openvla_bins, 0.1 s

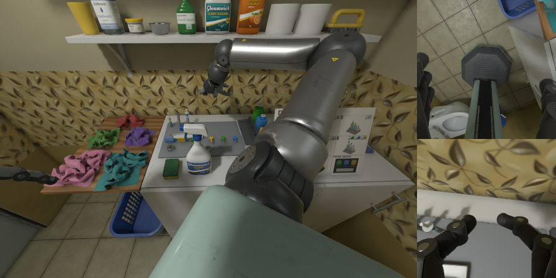R 8 -247 750, -13 2 99, 98 -17 13, 24, tips 0 -22 145, 23 99 132, 0 20 146, -23 99 132. L -391 133 260, 0 74 67, 49 -59 64, 126, tips 0 76 145, 23 -74 147, 0 -74 147, -23 -74 147. Base. Head -61 42. Camera 1406, 0 -74 -68

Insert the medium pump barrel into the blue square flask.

110 129 128 124 120 120 50 128 128 128 128 128 128 128 128 128 128 128 128 128 128 128 128 128 128 255 128 128 128 128 128 128 128 128 128 128 128 128 128 128 128 128 128
